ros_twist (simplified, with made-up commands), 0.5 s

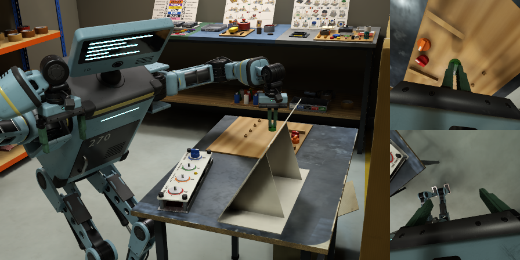R 337 -317 264, 0 -1 -100, 0 -100 1, 109. L 459 542 80, 0 1 -100, -81 -58 -1, 9. Base. Camera 1451 -956 776, -64 67 -37, 74 68 -4

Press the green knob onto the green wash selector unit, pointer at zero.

right_twist: {linear: {x: 0.000, y: 0.000, z: 0.000}, angular: {x: 0.00, y: 0.00, z: 0.00}}
right_gripper: {position: 0.109}
left_twist: {linear: {x: -0.024, y: -0.241, z: 0.018}, angular: {x: 0.00, y: 0.00, z: -0.92}}
left_gripper: {position: 0.000}
cmd_vel: {linear: {x: 0.000, y: 0.000}, angular: {z: 0.000}}
